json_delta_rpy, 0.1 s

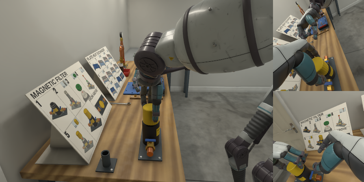R 677 -108 175, 31 76 -57, 93 -37 0, 24, tips 21 27 153, 22 89 155, 9 54 92. L 703 38 149, -1 2 -100, 10 99 2, 69, tips 22 -13 153, 30 -102 155, 6 -103 155. Base. Camera 900 555 457, -25 -89 -39, -96 28 -3

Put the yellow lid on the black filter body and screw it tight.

{"left": {"position": {"x": 0.4, "y": 0.1, "z": -0.4}, "rotation": {"roll": 0.0, "pitch": 0.0, "yaw": 6.1}}}
